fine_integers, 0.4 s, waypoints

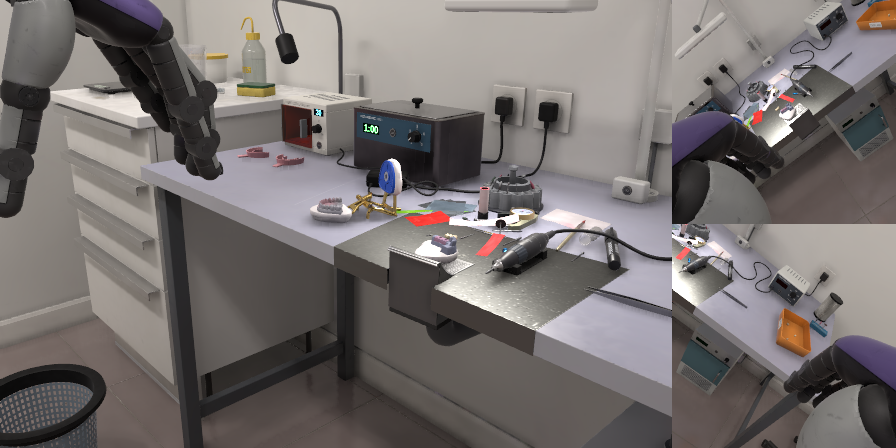R 757 -108 183, 0 0 -100, 100 0 0, 168, tips 26 -18 216, 37 182 218, 7 183 219, -22 184 213, -49 181 180. L 706 462 193, 0 0 -100, -100 0 0, 168, tips 26 18 216, 37 -182 218, 7 -183 219, -22 -184 213, -49 -181 180. Camera 474 -143 352, 61 72 -33, 76 -65 -1
75685,-10780,18308,22227,22196,-12,16800,2615,-1841,21622,3688,18233,21832,693,18309,21930,-2194,18379,21282,-4912,18070,18005,70561,46220,19309,-22208,22204,39,16800,2627,1846,21621,3685,-18236,21831,700,-18293,21925,-2193,-18403,21273,-4913,-18074,18003

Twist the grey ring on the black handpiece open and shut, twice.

75685,-10780,18308,22227,22196,-12,16800,2615,-1841,21622,3688,18233,21832,693,18309,21930,-2194,18379,21282,-4912,18070,18005,70561,46220,19309,-22208,22204,39,9656,13461,-13375,15979,4604,-24739,17290,694,-24779,19797,-2814,-23694,18726,-5998,-19823,16728
